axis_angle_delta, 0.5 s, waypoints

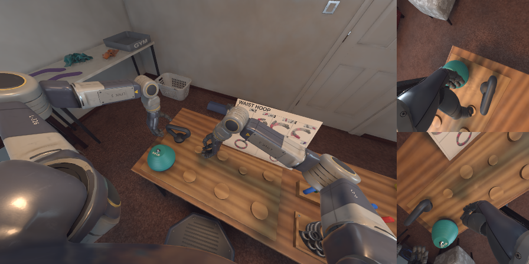R 430 107 236, -1 87 -50, 4 -50 -87, 13, tips 23 78 101, 21 105 124, 4 106 125, -13 106 122, -28 104 102. L 496 304 226, 42 -39 -82, 64 -51 58, 62, tips 15 -9 124, 21 -85 125, 4 -86 125, -12 -87 122, -27 -88 109. Base. Camera 107 21 736, 60 16 -78, 26 -97 0

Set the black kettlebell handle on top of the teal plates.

right position: 0.1 0.0 0.0; rotation: -0.68 -0.01 -0.74 0.1; gripper: 1.3; thumb: 0.0 0.0 0.0; index: 0.0 0.0 0.0; middle: 0.0 0.0 0.0; ring: 0.1 0.0 0.0; little: 0.0 0.0 0.0
left position: 4.9 -2.2 -5.3; rotation: 0.14 0.13 0.98 31.6; gripper: 6.3; thumb: 0.0 0.0 0.0; index: 0.0 0.0 0.0; middle: 0.0 0.0 0.0; ring: 0.0 0.0 0.0; little: -0.1 -0.1 0.0
base: 0.0 0.0 0.0
